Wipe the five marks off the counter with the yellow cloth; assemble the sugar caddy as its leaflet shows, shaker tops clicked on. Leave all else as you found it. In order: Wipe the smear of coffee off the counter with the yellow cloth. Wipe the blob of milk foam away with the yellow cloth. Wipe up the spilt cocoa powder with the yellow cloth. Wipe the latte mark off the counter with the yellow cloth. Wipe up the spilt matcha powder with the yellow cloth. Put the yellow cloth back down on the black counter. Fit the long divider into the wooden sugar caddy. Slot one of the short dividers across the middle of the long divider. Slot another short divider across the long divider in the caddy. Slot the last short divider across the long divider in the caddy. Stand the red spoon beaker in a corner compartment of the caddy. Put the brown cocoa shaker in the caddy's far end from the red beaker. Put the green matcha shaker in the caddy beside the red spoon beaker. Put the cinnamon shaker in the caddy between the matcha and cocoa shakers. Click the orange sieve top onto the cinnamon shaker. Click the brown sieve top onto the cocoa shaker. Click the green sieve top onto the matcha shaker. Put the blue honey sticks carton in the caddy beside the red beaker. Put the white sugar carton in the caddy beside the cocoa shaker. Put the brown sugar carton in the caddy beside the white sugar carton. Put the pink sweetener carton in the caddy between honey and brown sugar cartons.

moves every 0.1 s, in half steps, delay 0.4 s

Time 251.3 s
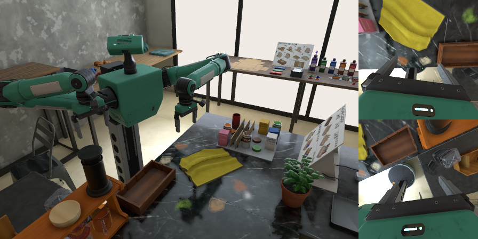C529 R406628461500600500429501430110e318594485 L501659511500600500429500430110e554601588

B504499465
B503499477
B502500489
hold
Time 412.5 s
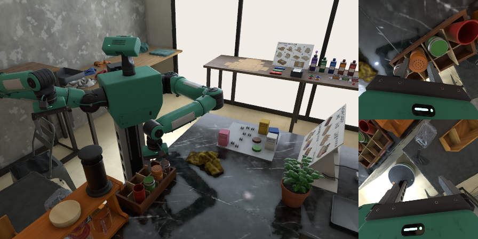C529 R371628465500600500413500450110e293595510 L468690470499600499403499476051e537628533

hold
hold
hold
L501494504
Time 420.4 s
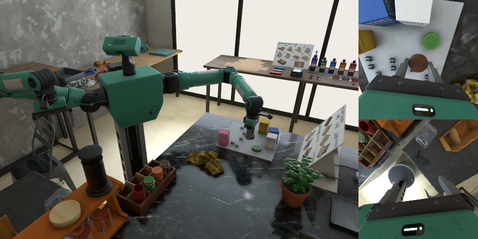C529 R371628465500600500413500450110e293595510 L594700550500600500442500419051e577636642

L401480449500516500500
L401480449500516500500
L402480447500516500500
L402480447500516500500e501482414
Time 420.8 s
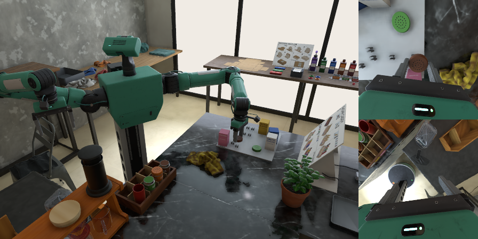C529 R371628465500600500413500450110e293595510 L574696538500600500433500426051e580634632

L401480449500516500500e496480408
L403478450500516502500e491480409
L404478448500518502500
L402478447500518500500
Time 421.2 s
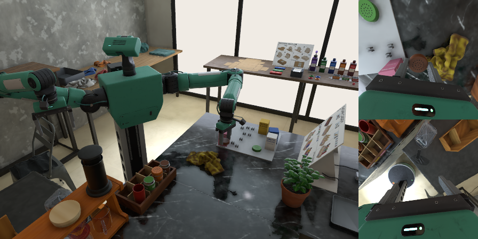C529 R371628465500600500413500450110e293595510 L553692527501600500424501434051e581632618

L402480447500516500500
L403480450500516500500
L405480450500516502500e462480402
L403478450500516502500
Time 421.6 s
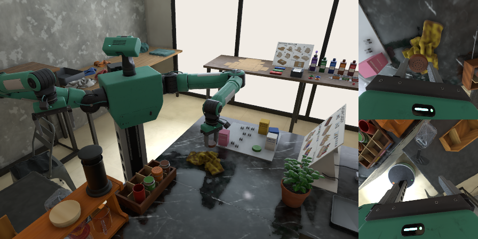C529 R371628465500600500413500450110e293595510 L533688516500600500417500444051e579628599

L403480450500516500500
L402480447498516500500
L404480448498516500500
L403478450500516502500
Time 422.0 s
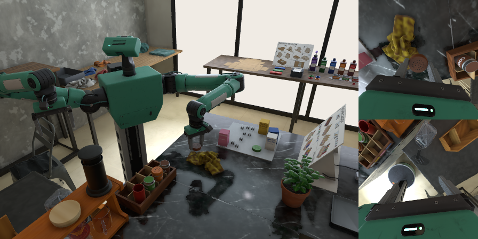C529 R371628465500600500413500450110e293595510 L513684504500600501411501454051e573625578

L407480452500516502500e431484419
L414484456498516500500e433490428
L438500468498512500500e451500449
L465520483
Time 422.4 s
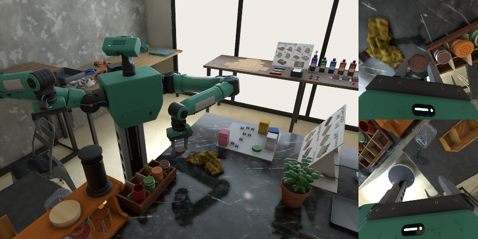C529 R371628464500600500413500450110e293595510 L492680493501600501406501465051e562622558

L487518493500502502500
hold
hold
hold
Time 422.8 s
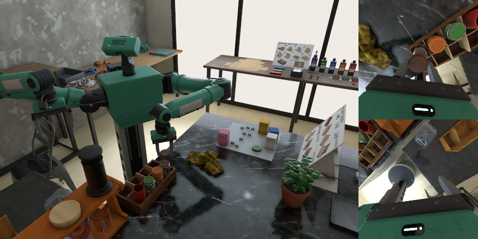C529 R371629464500600500413500450110e293595510 L476679484501600501403501474051e549620543

hold
hold
L503498505
L505500505
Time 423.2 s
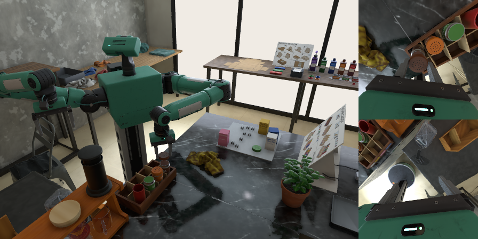C529 R371628465500600500413500450110e293595510 L476681484500600501403500474051e547621542

hold
hold
hold
L501506502498500508500
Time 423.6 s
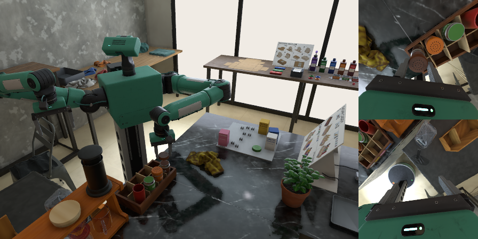C529 R371628464500600500413500450110e293595510 L476681484500600501403500474051e547621542

L503516503494500515500
L505526505494500517500
L505528505497500514500
L501530502498500508500
L500526502
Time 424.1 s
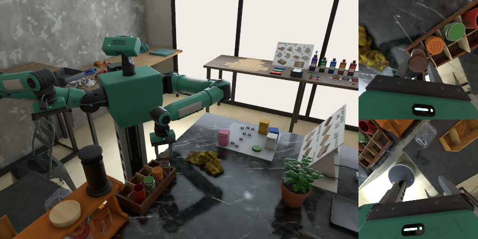C529 R371628464500600500413500450110e293595510 L476682484499600500403499474051e549622542

L496518501
L494508501
L496504501501500494500
L500502502503500488500
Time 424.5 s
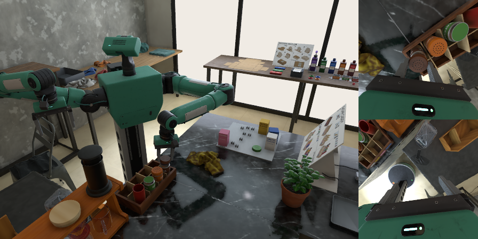C529 R371628465500600500413500450110e293595510 L477688484489599498404489475051e553629546

L503502503504500484500
L503502505504500484500
L503502505502500490500
hold
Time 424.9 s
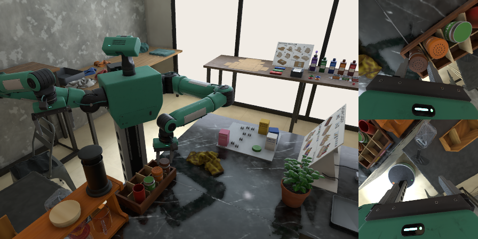C529 R371628465500600500413500450110e293595510 L476691484490599498404490475051e552630545

hold
hold
L501508502
L500516502
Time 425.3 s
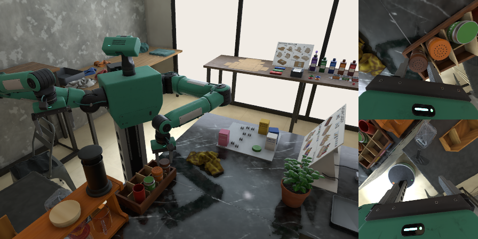C529 R371628464500600500413500450110e293595510 L476691484500600501403500475051e548627541

L500520502
L501526502
L501528502
hold
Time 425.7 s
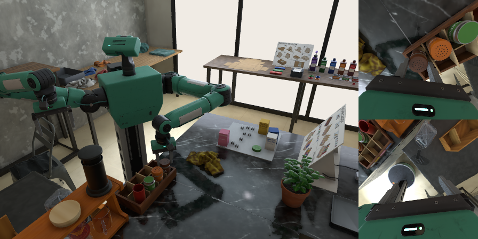C529 R371628465500600500413500450110e293595510 L476692484500600501403500475051e548628541

hold
hold
L501512502
L501502504
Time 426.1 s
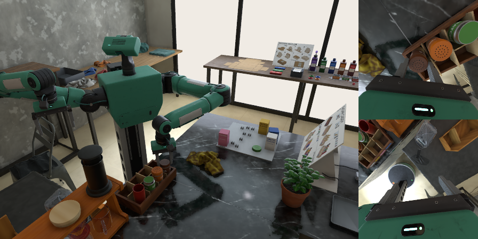C529 R371628465500600500413500450110e293595510 L476693484500600500403500475051e548628541

L501492504
L501484504
hold
L499490504
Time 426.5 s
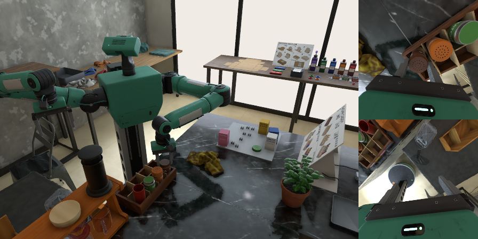C529 R371629465500600500413500450110e293595509 L476693484500600500403500475051e548628541

hold
hold
L501498502
hold
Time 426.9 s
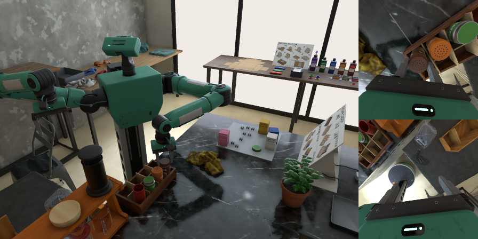C529 R371628465500600500413500450110e293595510 L476691484500600501403500475051e548628541

hold
L501506502
L503514503500500500510
L503512503500500500506
hold
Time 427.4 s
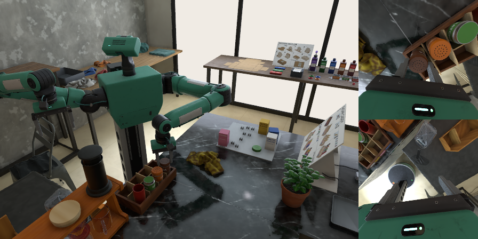C529 R371628464500600500413500450110e293595510 L476691484500600501403500475051e548627541

hold
L501494502
L505470505e500482502
L514448510498498500508e507468512
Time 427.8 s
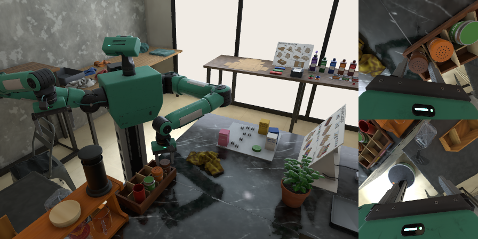C529 R371628465500600500413500450110e293595510 L476693484500600501403500475057e548629541

L544450523498488500500e529470534
L578466535500476500500
L603484544500468500500
L608496547500468500500
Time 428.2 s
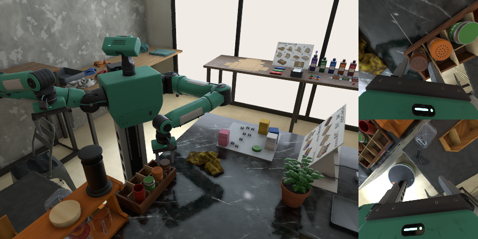C529 R371628464500600500413500450110e293595510 L477689484500600501403500474058e549627542

L607502549500468500500
L606502548500468500500
L606502547500470500500e548504588
L606502547500470500500e542502589
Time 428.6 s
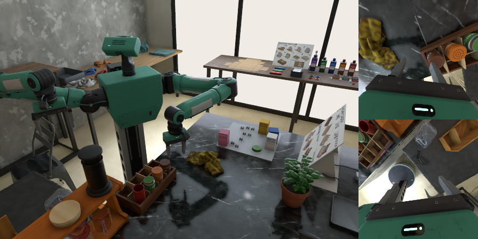C529 R371628465500600500413500450110e293595510 L493684491500600500409500458065e558623553

L608502547500468500500e537502591
L606502547500468500500
L606500547500470500500
L606500547500470500500
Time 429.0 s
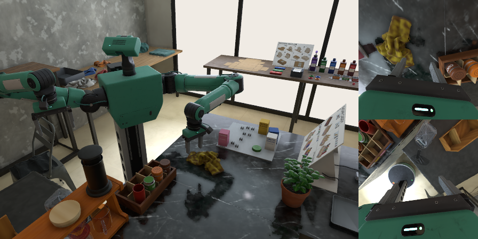C529 R371628465500600500413501450110e293595510 L515684500500600500421500439065e570624572

L606502547500468498500
L606502547500468498500
L606502547500470500500e508504570
L606500547500470500500
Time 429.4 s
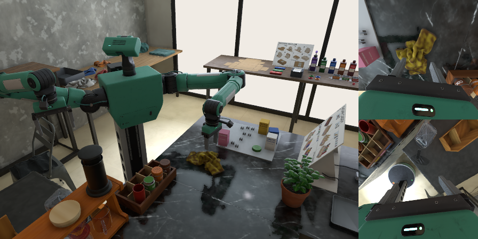C529 R371628465500600500413500450110e293595510 L537685510499600500436499423065e578626591

L606500547500468500500
L606502547500468500500
L606502547500468500500
L606500547500470498500
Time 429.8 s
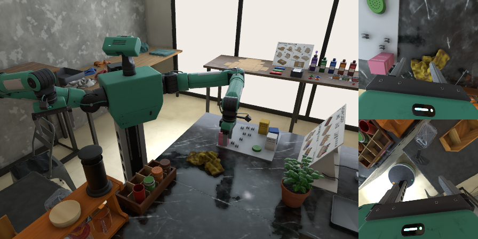C529 R371628465500600500413500450110e293595510 L560686519500600500455500411065e580628608

L604500546500470498500
L601500543500470500500e497502528
L584502537500474500500e498496518
L561500527500482498500
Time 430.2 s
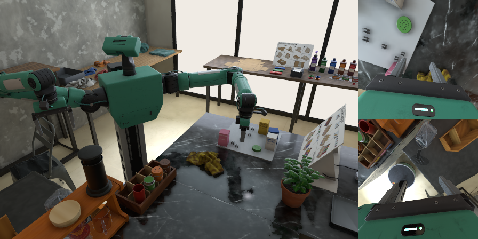C529 R371628465500600500413500450110e293595510 L582686529499600500477500403065e581630620

L532498514500490498500
hold
L498498501
L498498501
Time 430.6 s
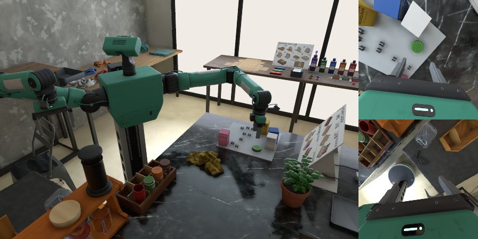C529 R371628465500600500413500450110e293595510 L601687537499600500496500400065e580631627

hold
hold
hold
L496498499
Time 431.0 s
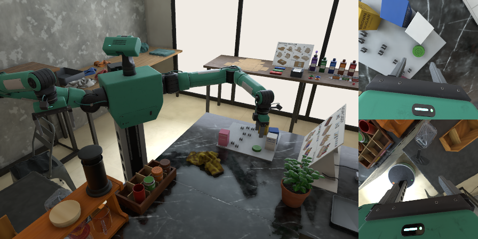C529 R371628465500600500413500450110e293595510 L604687538500600500499500400065e580631628

hold
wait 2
L498520501
L498544500
L498564500
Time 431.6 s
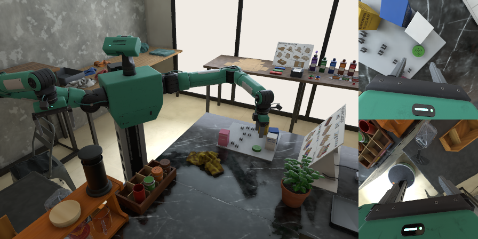C529 R371628465500600500413500450110e293595510 L604687538500600500499500400065e580631627

L499574498498500500500
L498576500
L500572502
L500558502
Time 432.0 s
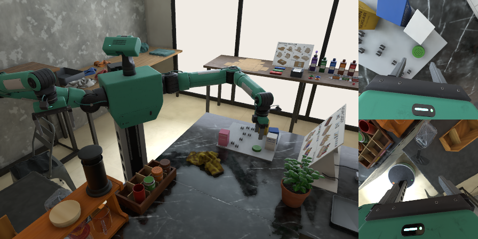C529 R371628465500600500413500450110e293595510 L603691537500600500499500400065e580632627

L498542501
L498520500
L500506502
hold
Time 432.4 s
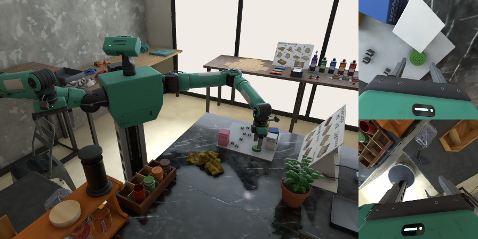C529 R371628465500600500413500450110e293595510 L603707537500600500499500400065e580636626

L500498502500500500460
L500498502500500500460
L500498502500500500460
L500498502500500500490
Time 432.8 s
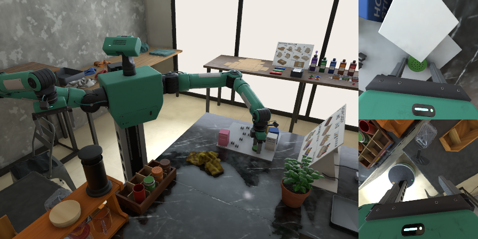C529 R371628465500600500413500450110e293595510 L603713537500600500499500400065e581638625

L498498501500500500490
L498498501500500500490
hold
hold
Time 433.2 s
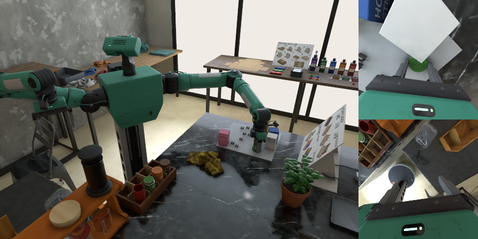C529 R371628465500600500413500450110e293595510 L604713537500600500499500400050e581638625

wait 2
L494472499
L485446494
L456440479500510500500e500480490
L425452461500520500500e502482476
L407466451500526498500e502484457
L402478447500526500500
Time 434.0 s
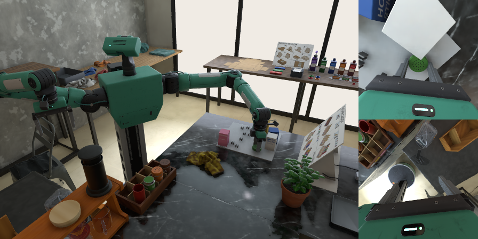C529 R371628465500600500413500450110e293595510 L603710537500600500499500400050e581637625

L400480447500526500500
L401480449500526500500
L401482449500526500500
L402482447500526502500
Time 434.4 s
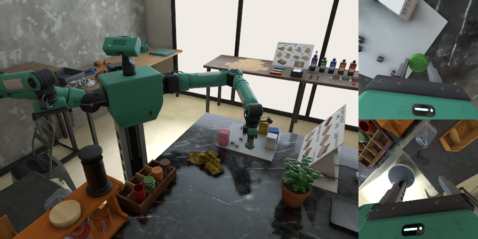C529 R371629465500600500413500450110e293595510 L588701528501600500485500401050e581634622

L402480447500526502500e492482424
L401482449500526500500
L401480449500524500500
L401482449500526500500
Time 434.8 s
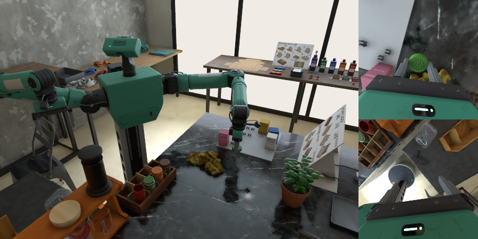C529 R371628465500600500413500450110e293595510 L567697517501600500467500406050e581632610

L402480447500526500500
L402480447500526500500
L402480447500526502500e466486411
L403480450500526502500
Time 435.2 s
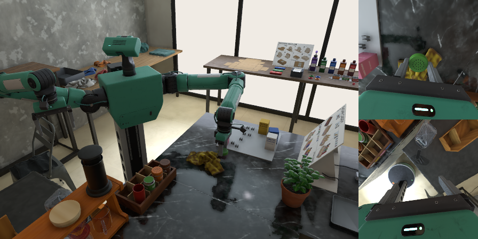C529 R371628465500600500413500450110e293595510 L547694506500600500450500413050e579629595

L403480450500524500500
L403480450498524500500
L404480448498526500500
L404480448500526502500e438488415
